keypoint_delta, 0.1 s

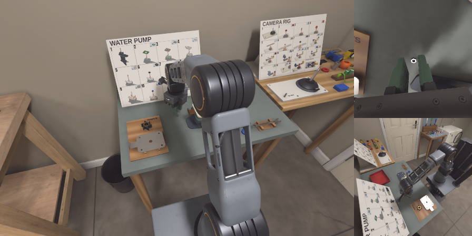R -4 548 542, 0 100 0, 65 0 76, 20. Base. Head -14 49. Camera 590, 0 75 66, 100 0 0

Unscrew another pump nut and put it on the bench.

R507460491510501495492501507 B500500500
